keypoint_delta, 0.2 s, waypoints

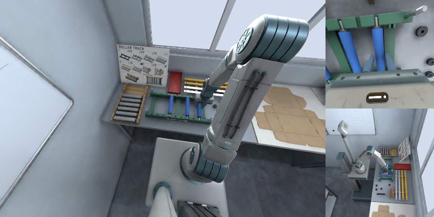R 269 668 426, 0 100 0, 99 0 -13, 32. Base. Camera 730, 0 85 52, 100 0 0

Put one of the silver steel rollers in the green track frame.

R497456499500500500500500501 B500500500
